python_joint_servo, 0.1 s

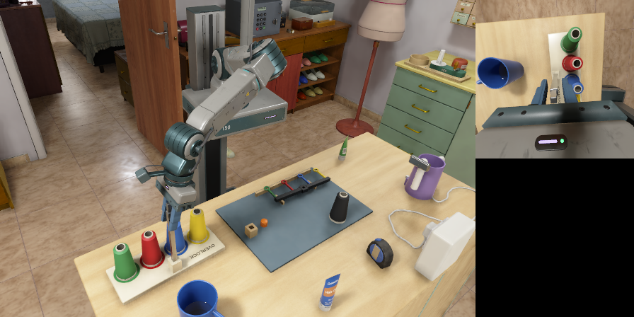R joints 7 67 -61 72 -127 -58 16, 574 -433 201, 3 -25 -97, -99 -13 0, 28. Torso joints 598. Base. Camera 1194 -601 839, -71 41 -58, 48 88 3
arm.servo_j([0.116, 1.162, -1.068, 1.265, -2.216, -1.019, 0.286])
arm.gripper.move(0.028)
torso.move(0.598)
base.move(0.000, 0.000, 0.000)

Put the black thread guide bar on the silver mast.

arm.servo_j([0.118, 1.155, -1.073, 1.260, -2.222, -1.030, 0.288])
